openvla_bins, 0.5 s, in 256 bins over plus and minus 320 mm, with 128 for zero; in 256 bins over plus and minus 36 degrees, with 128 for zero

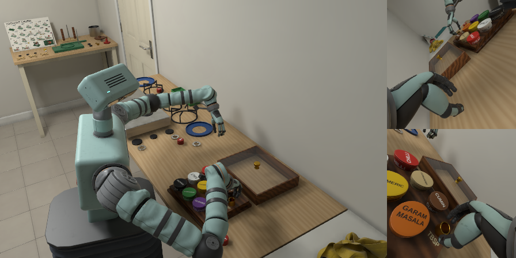R 151 271 1310, 4 86 51, 74 -37 56, 36, tips 13 15 105, 20 63 105, 5 63 105. L 123 19 1687, 4 86 51, -56 -40 73, 27, tips 13 -19 105, 20 -59 105, 5 -59 105. Base. Camera 969, -4 -86 -51

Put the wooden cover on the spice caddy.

143 93 136 129 162 149 125 128 127 128 128 129 128 128 129 128 128 128 128 128 128 128 86 128 128 128 128 128 128 128 128 128 128 128 128
